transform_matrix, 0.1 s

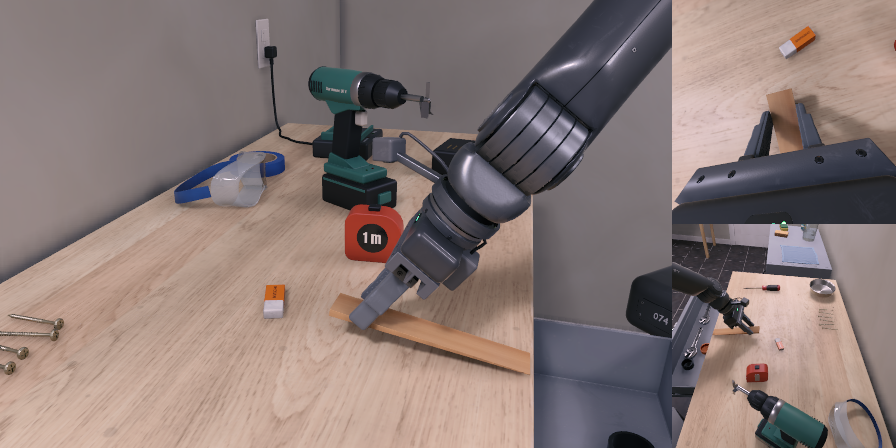R 662 -46 947, 43 -43 -80, -71 -70 0, 35. Camera 928 396 1244, -43 -82 -38, -89 46 -1
matrix: 0.557 -0.712 0.428 0.662 -0.567 -0.702 -0.430 -0.046 0.607 -0.003 -0.795 0.947; gripper: 0.035

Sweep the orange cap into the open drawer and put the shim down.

matrix: 0.569 -0.712 0.412 0.667 -0.580 -0.702 -0.412 -0.050 0.583 -0.004 -0.812 0.946; gripper: 0.025
